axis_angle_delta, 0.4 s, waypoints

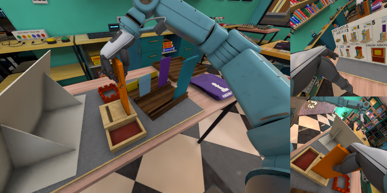R 551 -97 966, -1 1 -100, 6 100 1, 7, tips 15 35 125, 22 56 126, 4 58 125. L 582 413 1002, -5 -10 -99, -71 71 -4, 96, tips 15 12 123, 21 -106 124, 4 -106 125. Base. Head -28 42. Camera 251 -39 1142, 66 -35 -67, -47 -88 0

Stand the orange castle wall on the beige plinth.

right position: 0.0 0.0 -0.5; gripper: 0.0; thumb: 0.2 1.8 -0.6; index: -0.1 -1.3 -0.6; middle: 0.0 -0.5 -0.2
left position: 0.0 0.0 0.0
base: 0.0 0.0 0.0
